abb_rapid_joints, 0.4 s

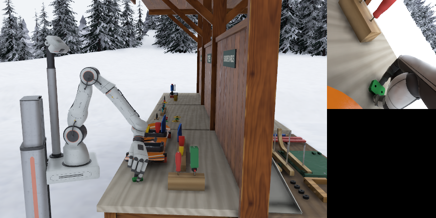R joints 15 10 133 -70 63 92, 379 -236 22, -26 -1 -97, -1 -100 1, 14, tips 20 43 176, 22 94 178, 9 61 101, -14 57 90, -30 56 81. Torso joints 451. Base. Camera 46 -1780 677, 30 94 -17, 95 -30 0
MoveAbsJ [15.3,10.3,132.8,-69.7,63.5,91.6], vmax, fine, tool0;
g_MoveTo 13.7;
Set_thumb [20.3,42.7,176.2];
Set_index [21.6,94.4,178.2];
Set_middle [9.1,61.0,100.8];
Set_ring [-13.8,56.8,90.2];
Set_little [-29.9,55.6,81.0];
Set_torso [451.3];
Set_base [0.0,0.0,0.0];

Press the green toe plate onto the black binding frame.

MoveAbsJ [15.4,4.5,133.1,-67.6,66.2,83.9], vmax, fine, tool0;
g_MoveTo 0.0;
Set_thumb [25.9,84.3,159.3];
Set_index [28.9,50.5,160.1];
Set_middle [9.2,61.4,93.8];
Set_ring [-13.7,57.8,83.6];
Set_little [-29.6,57.5,75.5];
Set_base [0.0,0.1,0.0];
